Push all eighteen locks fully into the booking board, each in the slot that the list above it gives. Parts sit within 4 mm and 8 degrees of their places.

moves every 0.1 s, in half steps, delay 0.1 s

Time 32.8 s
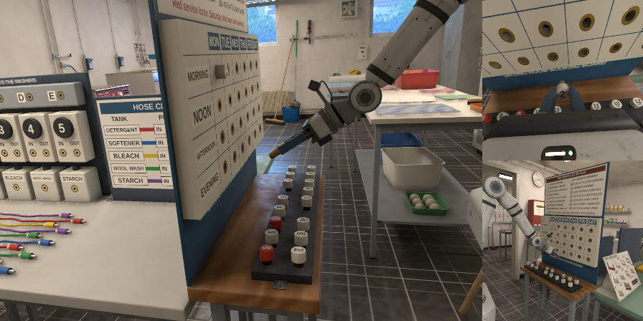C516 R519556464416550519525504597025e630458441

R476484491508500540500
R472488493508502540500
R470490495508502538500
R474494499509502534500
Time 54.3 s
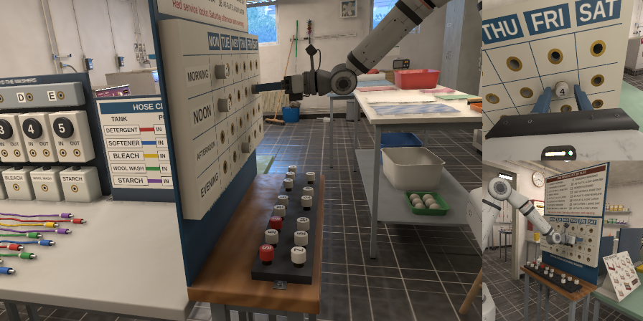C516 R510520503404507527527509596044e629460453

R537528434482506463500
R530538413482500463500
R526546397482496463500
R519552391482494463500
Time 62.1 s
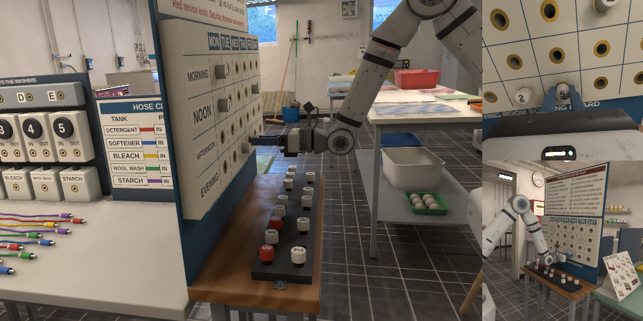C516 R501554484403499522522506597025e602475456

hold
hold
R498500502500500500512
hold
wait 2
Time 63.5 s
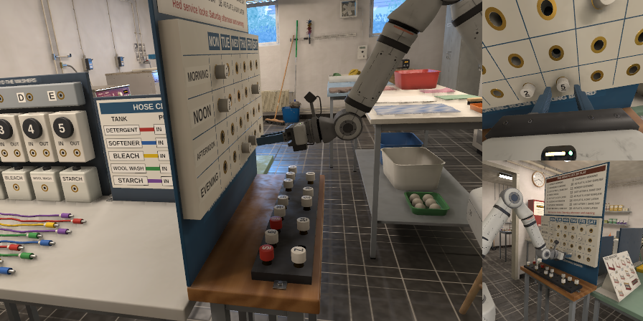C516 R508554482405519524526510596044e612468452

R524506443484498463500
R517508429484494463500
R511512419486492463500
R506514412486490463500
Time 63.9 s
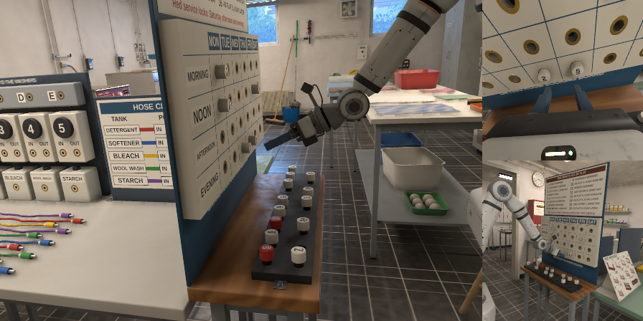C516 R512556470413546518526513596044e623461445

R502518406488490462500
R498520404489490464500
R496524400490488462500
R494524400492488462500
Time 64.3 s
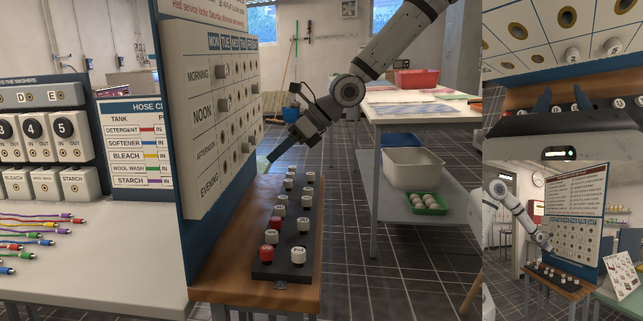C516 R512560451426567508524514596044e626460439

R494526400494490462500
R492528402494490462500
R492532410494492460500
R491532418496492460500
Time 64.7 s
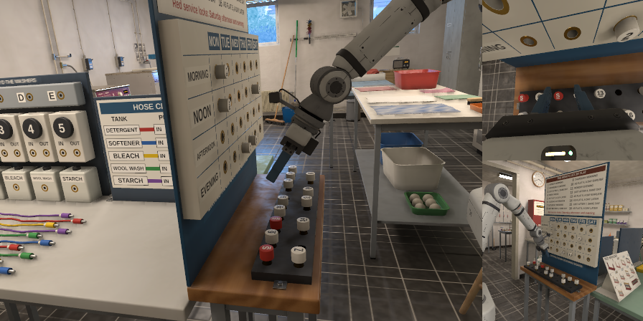C516 R510565431447585501520512597044e619462434

R493534424498494460500
R493538432498496460500
R494540444500500462500
R492542456500500462500
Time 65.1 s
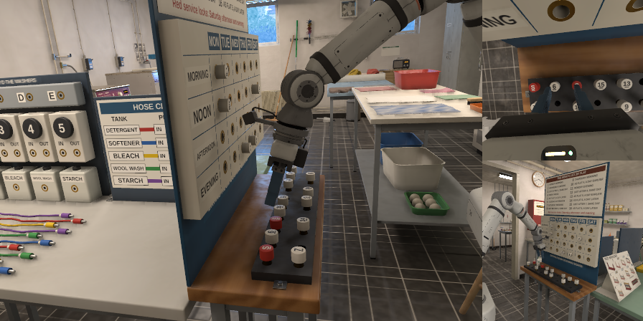C516 R509573417473596498520507598044e607469428

R495538470500502464500
R497532482501504470500
R500522492501504478500
R502514498501502488500
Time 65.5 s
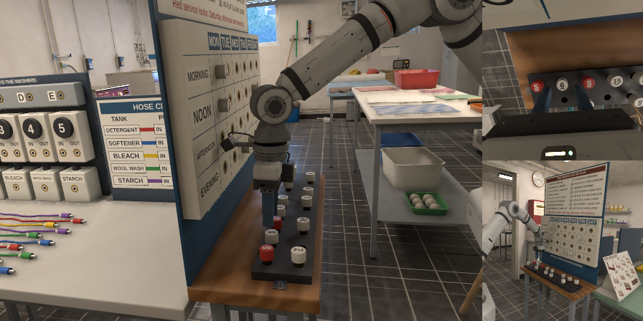C516 R508580411496600500524501597044e594479424

R500508500500500494500
R500502500500500498500
hold
hold
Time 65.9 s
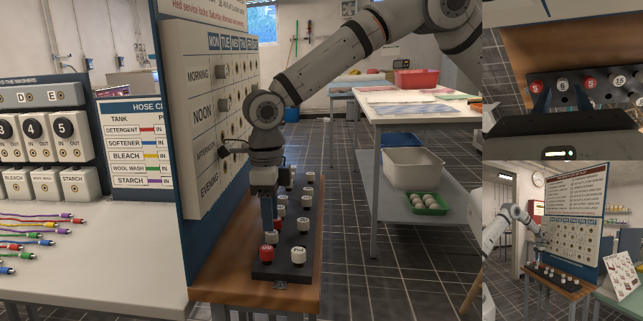C516 R508582411500600500524500597044e590483424

hold
R500520500
R498540500500500500493
R498546500
R500534502
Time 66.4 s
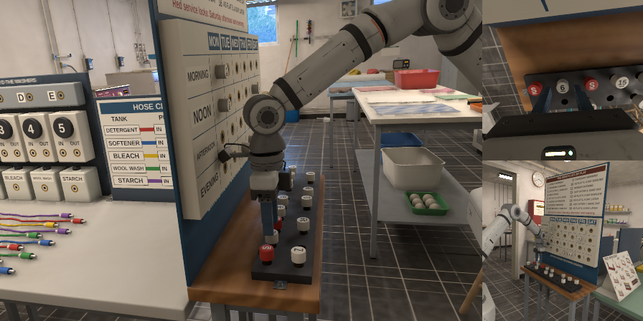C516 R507585411500600500524500597044e589484424

R502516502
R502506500
hold
R500500500500500500463
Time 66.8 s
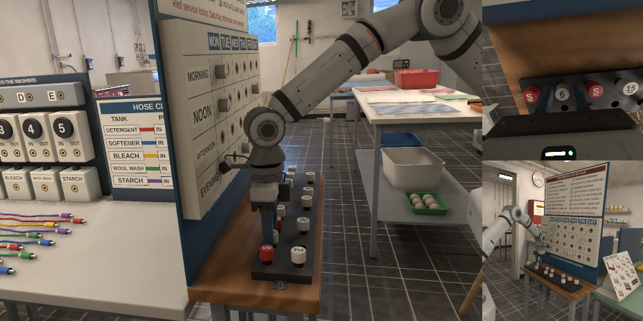C516 R507590411500600500524500597037e587486424

hold
hold
hold
R500494500
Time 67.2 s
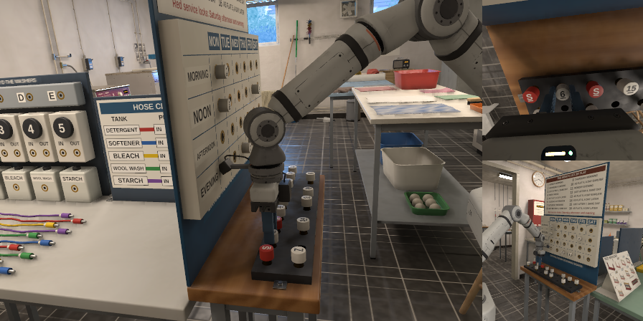C516 R507590411500600500524500597025e587486424

R500470500
R502444500500500504500
R506436504497498516500
R510442508491498530500
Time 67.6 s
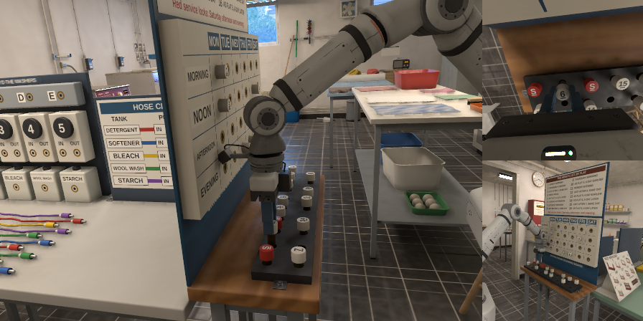C516 R508583411498600500524501597025e590483424

R511446516490498538500
R511446520490500540500
R509446522494500540500
R509446526496502540500
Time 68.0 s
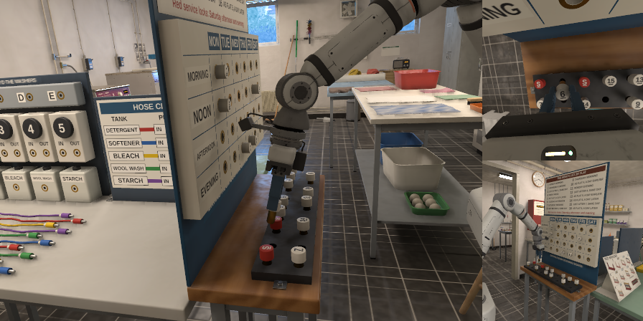C516 R510572414472596493521513597025e604471428

R507446530498502540500
R505448532498502540500
R503448534500504540500
R504448536502506540500
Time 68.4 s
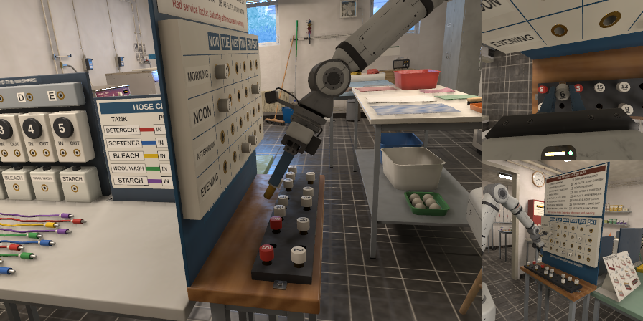C516 R511561420446584492517521596025e619462431

R502448536504506540500
R500452536506506540500
R498454538508508542500
R496454540510510540500
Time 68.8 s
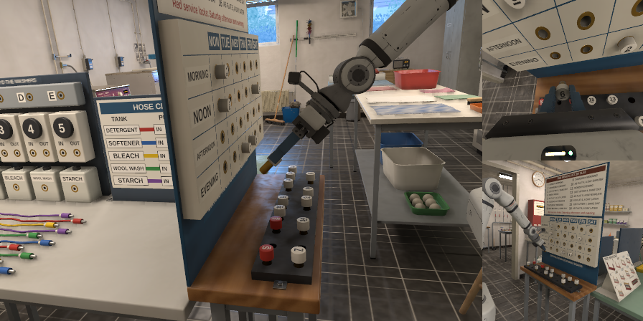C516 R511551427424565496515523596025e630458433

R494458540512510540500
R492460538512510538500
R487466535514510537500
R485468533516512537500
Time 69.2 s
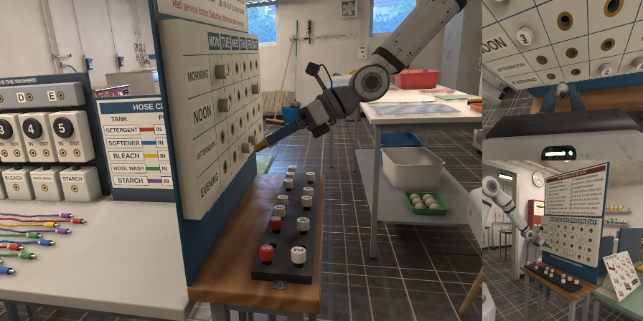C516 R510542435410542506516519597025e633457434

R481474531518512537500
R479478527517512535500
R479486521517510531500
R481492513517510527500
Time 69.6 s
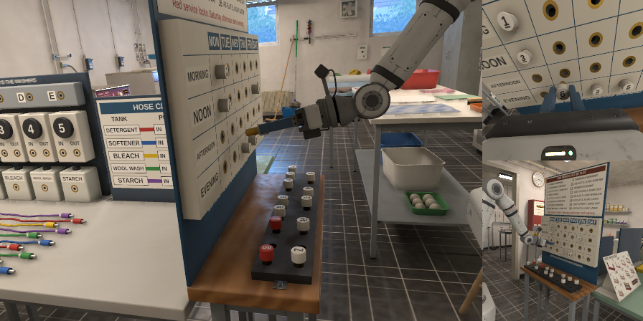C516 R506537441403517517520512597025e628459433

R482498509515508521500
R486500505511506516500
R492500502506504510500
R496500500504502506500
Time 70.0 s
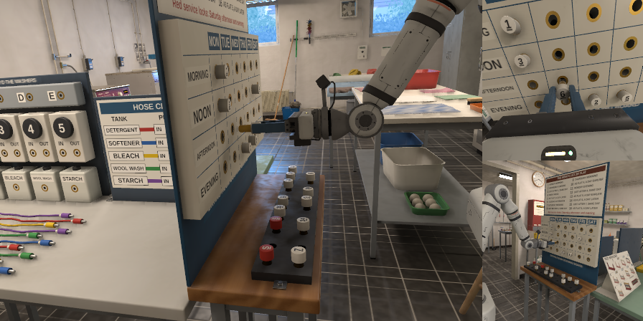C516 R503537443403502523523506597025e618463432

hold
hold
hold
R490500502498498502500
R480502505498498504500
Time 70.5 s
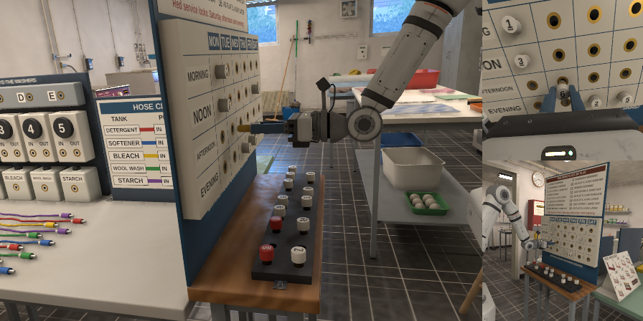C516 R503537442403500524524505597025e616464432

R470502509498498504500
R466500509
R466498509
R466500509
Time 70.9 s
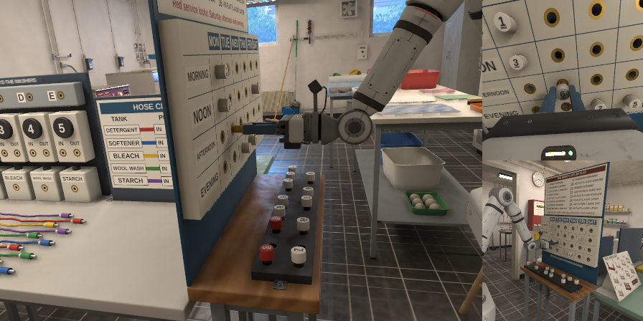C516 R497537444403498523522506597025e612466433

R474500507
R482500505
hold
hold
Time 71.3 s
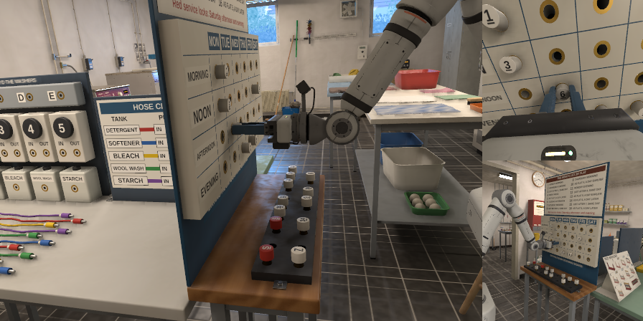C516 R492537445403498522522506597025e609467434

R494500502500500500512
hold
hold
hold
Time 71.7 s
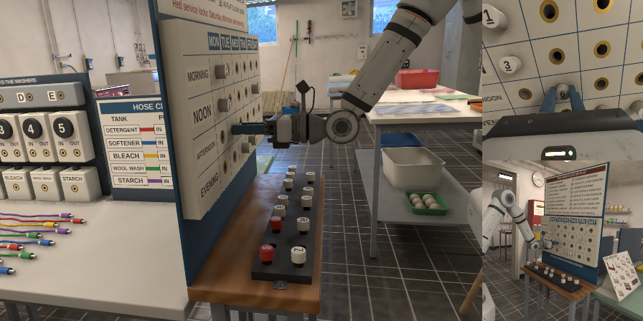C516 R492537445403499522522506597027e609467434

hold
hold
R504500498498500498507
R520498495494496490500
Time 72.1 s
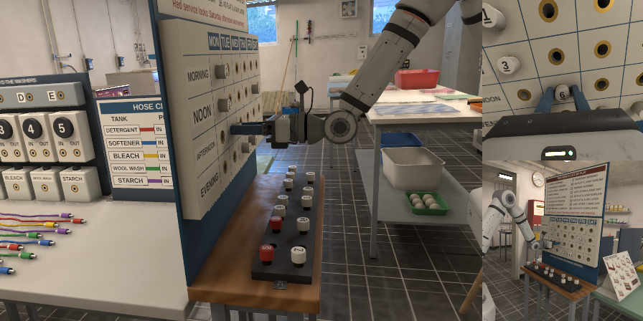C516 R491537446403498522522506597037e609468434

R538498490487494481500
R547500486481492473500
R545506478479490469500
R541512470479488465500
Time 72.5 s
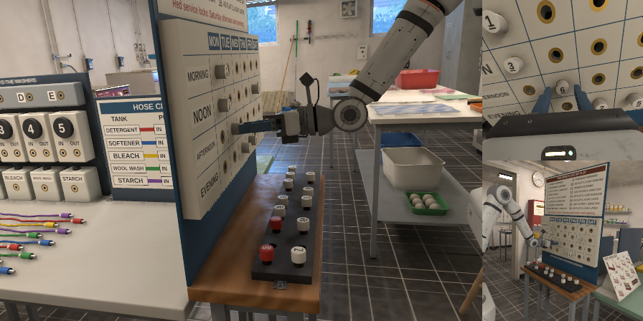C516 R497537444402511519520512597044e618463434

R538516462481488465500
R534522453483488465500
R532528445484488463500
R529532439484488463500
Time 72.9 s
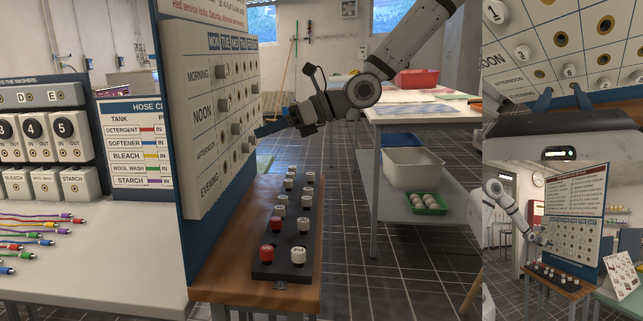C516 R505541436407536508516521596044e629458434

R527534437486488463500
R525538433488488460500
R523542431490488460500
R521544431494488460500
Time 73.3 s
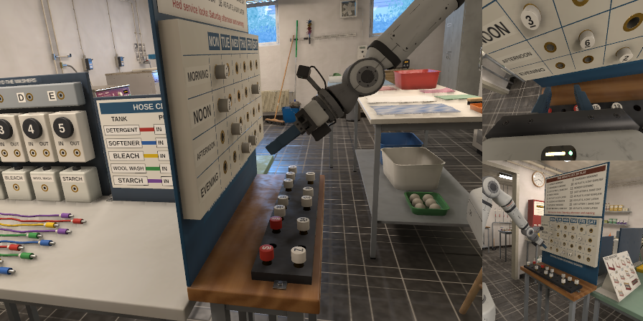C516 R511548424420560496515526595044e632457432

R519546431496490460500
R517548433498492458500
R517550435498492458500
R516550441502492460500
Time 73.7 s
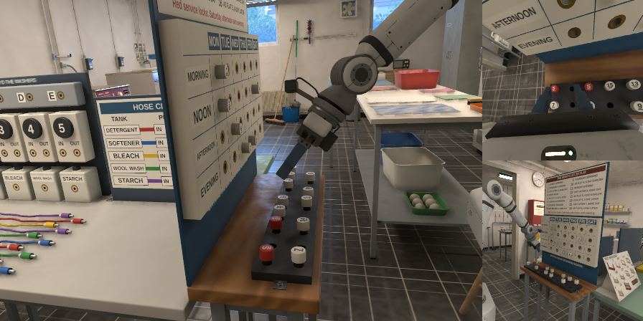C516 R515557410440579489516525595044e626460429

R514550443504494460500
R512552449506496460500
R508552456508498460500
R507552466510500460500
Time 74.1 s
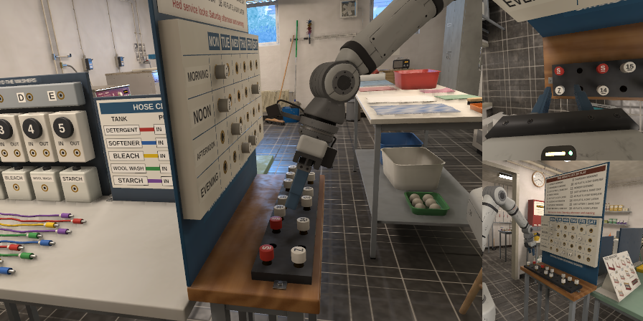C516 R517568399466593489518518597044e615465424

R505550472510502462500
R505544482511504468500
R504534490509504476500
R502520496507502484500
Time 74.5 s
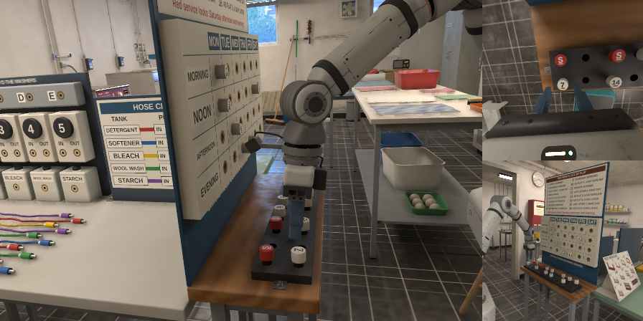C516 R518578393492600497523505597044e601474417

R500512498504500490500
hold
hold
hold
